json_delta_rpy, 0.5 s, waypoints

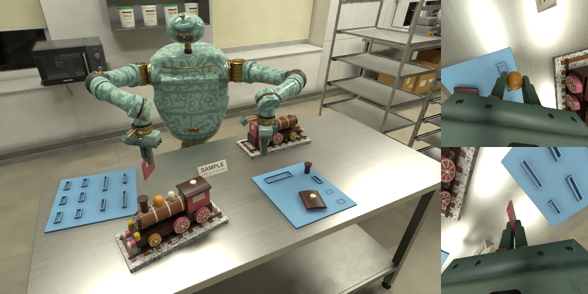R 598 -157 140, 0 -1 -100, -31 -95 1, 5. L 549 285 126, 1 0 -100, -99 17 -1, 31. Base. Camera 1480 53 719, -85 6 -52, 7 100 -1

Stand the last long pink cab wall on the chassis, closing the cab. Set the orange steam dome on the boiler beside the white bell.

{"right": {"position": {"x": -64.6, "y": 108.0, "z": 23.1}, "rotation": {"roll": 0.6, "pitch": 0.4, "yaw": -33.2}, "grip": 0.00}, "left": {"position": {"x": -95.6, "y": -51.7, "z": 56.0}, "rotation": {"roll": -0.2, "pitch": 0.6, "yaw": -0.1}, "grip": 0.24}}
